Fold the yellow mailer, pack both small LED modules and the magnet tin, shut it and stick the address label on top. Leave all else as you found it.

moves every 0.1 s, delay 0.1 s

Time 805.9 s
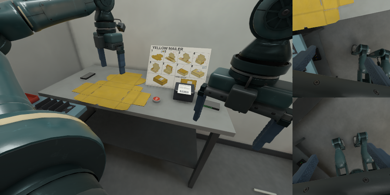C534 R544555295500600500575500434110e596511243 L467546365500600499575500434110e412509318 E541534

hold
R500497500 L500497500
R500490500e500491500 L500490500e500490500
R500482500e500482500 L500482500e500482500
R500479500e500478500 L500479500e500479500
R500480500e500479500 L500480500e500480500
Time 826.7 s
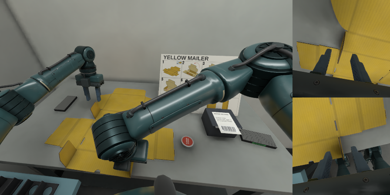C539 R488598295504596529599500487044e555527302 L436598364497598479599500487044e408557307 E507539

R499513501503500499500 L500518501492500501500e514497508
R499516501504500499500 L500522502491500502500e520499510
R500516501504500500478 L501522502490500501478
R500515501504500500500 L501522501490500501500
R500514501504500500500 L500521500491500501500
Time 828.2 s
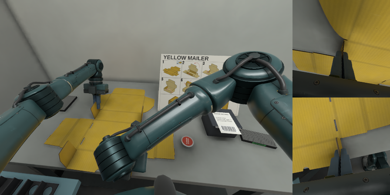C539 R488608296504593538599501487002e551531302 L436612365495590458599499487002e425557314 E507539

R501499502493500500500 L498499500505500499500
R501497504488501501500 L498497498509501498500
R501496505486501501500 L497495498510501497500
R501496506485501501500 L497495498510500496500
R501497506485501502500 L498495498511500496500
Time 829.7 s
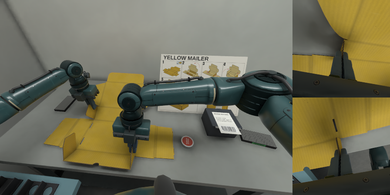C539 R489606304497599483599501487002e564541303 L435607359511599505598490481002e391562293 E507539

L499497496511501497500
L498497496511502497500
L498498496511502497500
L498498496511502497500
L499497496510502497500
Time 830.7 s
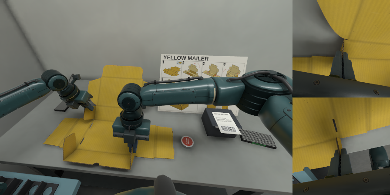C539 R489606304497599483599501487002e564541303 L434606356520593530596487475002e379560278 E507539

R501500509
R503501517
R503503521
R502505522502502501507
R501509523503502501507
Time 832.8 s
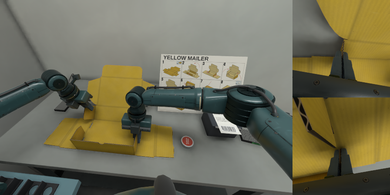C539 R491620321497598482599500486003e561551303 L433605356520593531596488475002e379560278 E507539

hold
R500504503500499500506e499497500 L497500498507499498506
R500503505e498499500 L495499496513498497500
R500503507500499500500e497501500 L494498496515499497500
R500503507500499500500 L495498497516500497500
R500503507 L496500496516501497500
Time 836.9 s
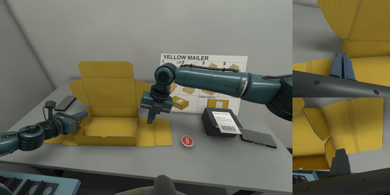C539 R507600331475597492597525494000e585543298 L429606350531540586594499467002e367546255 E507539

R544506506503500509500
R543508506503500509500
R540514506503500510500e534512472
R529526504503500510500 L498507500500500499500
R517535502503501509500 L496508499500500495500
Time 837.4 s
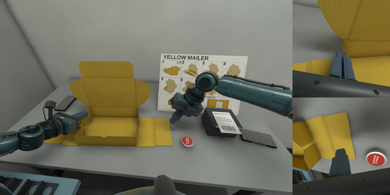C539 R531604334457590498590543497000e608550284 L429606350531540586594499467002e367546255 E507539

R507525501502501505500 L495508500500499493500
R500510501 L495508500500499493500
R486506501 L496508500500499496500
R476510501 L498508500500499500500
R482507500 L501507500501499507500
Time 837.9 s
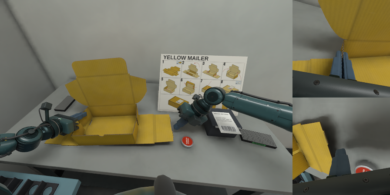C539 R533615334450586502586550497000e611557280 L428606350536537586593488466002e367545254 E507539

L504507500501499513500
L503507500501499510500
hold
hold
R492486501
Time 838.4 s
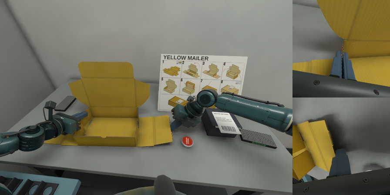C539 R529617334450587502587550497000e609558282 L429606350531541586594499467002e368546255 E507539

R485472501
R480466501e492483511
R478466500500499500510
R472466500
R464468501499500500527
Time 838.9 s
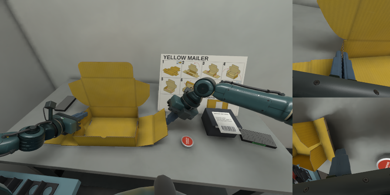C539 R522604334450587502587550498003e606552286 L429606350530541586594499467002e367546255 E507539

R460475501499500498500
R459483501500500496531
R459494501500500494500e462484521 L500507500
R461503501500500492525e459486519
R467511501500500491500
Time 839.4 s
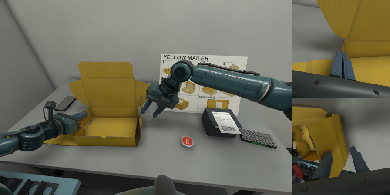C539 R501592335455589501589545497046e590544296 L429606350530541586594499467002e367546255 E507539

R474517501500500490500
R477518501500500490500
R480520501500500489500
R488524501500500487500
R497528501500500485494
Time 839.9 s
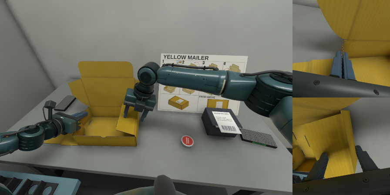C539 R487599335473596501596527497062e569542303 L429606350530541586594499467002e367546255 E507539

R502526501500500485500
R503521501500500486494
R505519501500500488500
R507519501500500490492
R508518501500500492500
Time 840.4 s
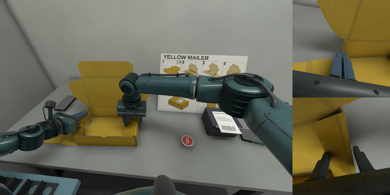C539 R487611335499600500600501497053e554543304 L429606350530541586594499467002e368546255 E507539

R508515501500500493488
R507509501500500495500e493499500
R507504501500500497486
R507503501500500499500
R505503501500500501490
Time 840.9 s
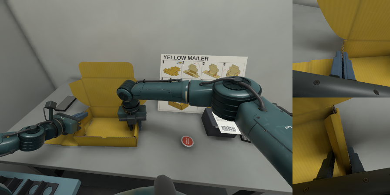C539 R490617335508600500600492497026e551545303 L429606350531541586594499467002e368546255 E507539

R503503501499500503490
R502502500499500504491
R502501500500500502500
R501500500500500500500
hold
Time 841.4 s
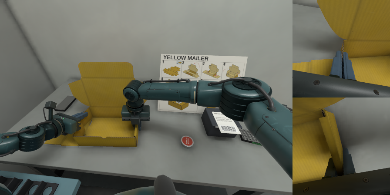C539 R491617335501600500600499497009e556546303 L429606350531541586594499467002e368546255 E507539

R501499501
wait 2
R501503501
R501507501
R501510501
R502513501
hold
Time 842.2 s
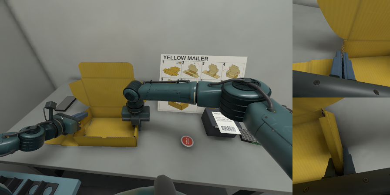C539 R491618335501600500600499497010e556546304 L429606350531541586594499467002e368546255 E507539

hold
hold
hold
R506504499 L505505500500500502534
R512501498 L513503500
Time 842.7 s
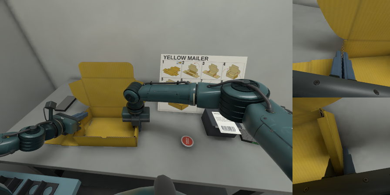C539 R491619335501600500600499497010e556547304 L429606350531541586594499467002e368546255 E507539

R522501497 L522500500501500502500
R528501496 L527497501
R519500497499501500500 L530496501
R509500499 L530496500501500501500
R515500498e512495499 L531493500
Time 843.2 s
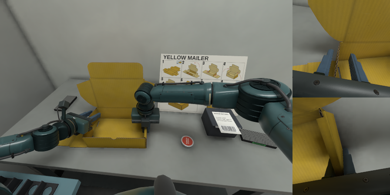C539 R501619333501600500600499497009e566546303 L443605349530541586594501466036e369555258 E507539

R526500495 L532487499500501500500
R532500494500501500500 L530478499
R530501495 L521474498499501499500
R519500497 L502483495493501498500
R506500499 L482497490486500497500
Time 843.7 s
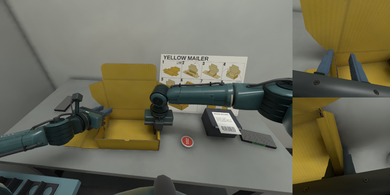C539 R515620331501600500600499495009e578545300 L457596347532543585594499465036e373563265 E507539

L473502487483500497500
L472502487483500496464
L473502487483500496500
L473503487483500496500
L473503487482500496500
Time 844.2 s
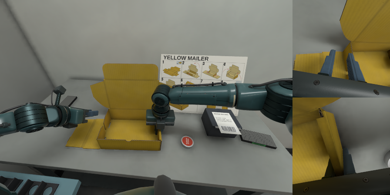C539 R515620331501600500600499496009e580544300 L442597341535565567593483467023e368546256 E507539

L473503487482500496500
L473504488482500496500
L474506490483500496500
L473508493483501496500
L473510495482501497500
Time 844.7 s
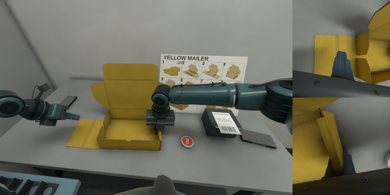C539 R515620331501600500600499496009e580544300 L427599335541581543591467475000e367536249 E507539

L474512498482500496500
L475514501483500496500
L476516502483501496500
L479519502482500497500
R500500500500500502500 L486524501482500497500
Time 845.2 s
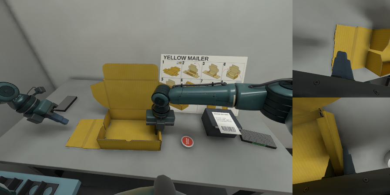C539 R515620331501600500600499496009e580544300 L413606335547587515588454487000e367542254 E507539

R501500500500500506500 L493526500484500497500
R501500500500500508500 L498517500490500498500
R500499500500500507500 L502507500
L513506499500500501500
R500500500 L522510499
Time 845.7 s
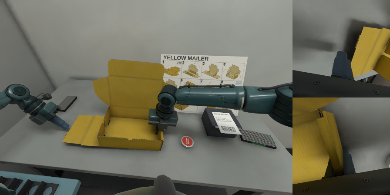C539 R515620331491600500600509496009e585546298 L411615335551586498586449497000e371553263 E507539

R500501500500500495500 L517508499
R500501501500500489500 L506502500
R499500500500500492500
hold
hold
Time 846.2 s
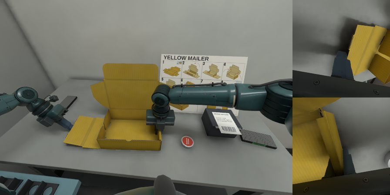C539 R515620331501600500600499496009e580545300 L417617334550587498587450496000e371555264 E507539

hold
R500500500500500499500 L507486497500499500500
L515472494
L520466494500499500500
L522466497500499499510
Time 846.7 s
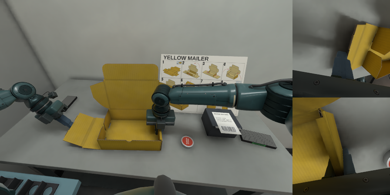C539 R516620331502600500600498496009e580545300 L421609333549587499587451497000e370552263 E507539

R498500500500501500500 L529466499
R499500500 L536468499499501500529
L540475499499501501500e507505519
Re498497501 L542484499500500503531e510507523
L541493499500500506500
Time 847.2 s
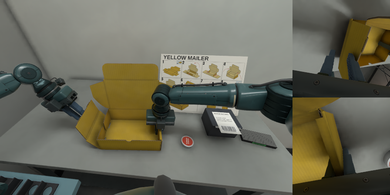C539 R515619331501600500600499496009e580544300 L438593332548588498588452498032e372552268 E507539

L538503499500500508525
L533511499500500509500
L528517499500500509500
L524519499500500509500
L520520499500501511500
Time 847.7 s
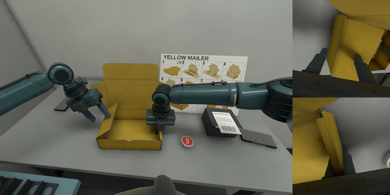C539 R516619331501600500600499496009e580544300 L456597332533594499594467498061e381559283 E507539

L512523500500501513500
L503527500500500514495
L498526500501500515500
L496521500501500514495
L495518500500500512500
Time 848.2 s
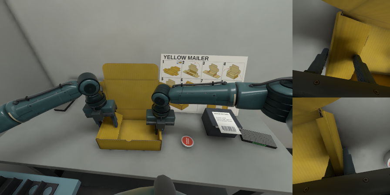C539 R515619331501600500600499496009e580544300 L460609332508600500600492497052e391564292 E507539

L493519500499500510492
L492518500500500509500
L491515500500500508489
L493508500500500505500
L494503500500500503486
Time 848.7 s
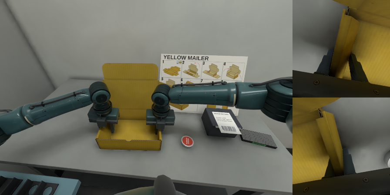C539 R515619331501600500600499496009e579544300 L457617332492600500600508497035e395567295 E507539

L494503500500500501500
L496504499500500499490
L497503499499499497490
L497502499499499496491
L498501500500500498500
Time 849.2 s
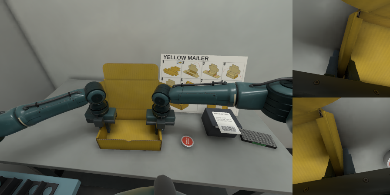C539 R516619331501600500600499495009e580544300 L455617332498600500600502497010e393567293 E507539

L499499500500500500497
L499499500
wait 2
L499503500
L499507500
L499510500
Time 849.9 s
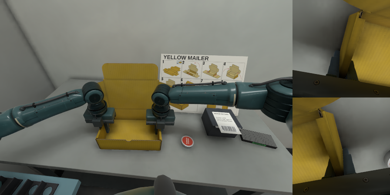C539 R515619331501600500600499496009e579544300 L455617332499600500600501497009e391567292 E507539

L499513500
L499514500
hold
hold
R500501501500500499521 L499507500499499501521
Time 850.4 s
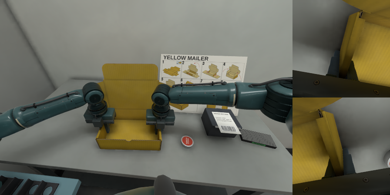C539 R515619331501600500600499495009e579544301 L455618332499600501600501497009e391567292 E507539

L499502499
L499501500
R500495499 L500494500500500500500
R500478499 L501477500e499489504
R500460500 L500459500e499483506
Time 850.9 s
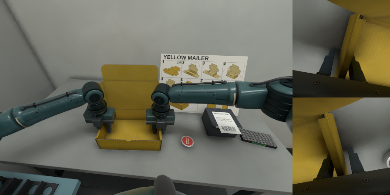C539 R515618331502600500600498496030e579543300 L454616332498600500600502497030e392567292 E507539

R501452500 L497451500e499481506
R505454499499498500540 L492454499500500500540e496483502
R519464498499493500540 L477466499501501500540e485483490
R534477497500488500540 L461481499502501500540
R544489497500485500540 L453492499502501500540
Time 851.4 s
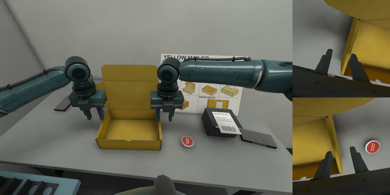C539 R521595331502600500600498503044e585532298 L447594331499600501600502496044e388557292 E507539

R548496497499484500539 L451498499502501500538
R549500497499484500500e538500477 L449500499503501499500
R549501497500485500500e536501475 L449500499503502500500
R549500497500485500500e533502474 L450500505503502500500
R549501497500485500500e530502473 L454500513502501500500
